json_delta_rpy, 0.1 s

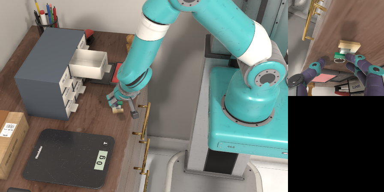R 26 -370 24, -40 -26 -88, 53 -85 1, 34, tips 0 -25 123, 10 22 122, -10 24 123. Camera 734 -193 792, -69 -10 -72, -15 99 0

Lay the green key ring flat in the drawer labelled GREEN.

{"arm": {"position": {"x": 3.6, "y": 0.7, "z": 0.1}, "grip": 0.34}}
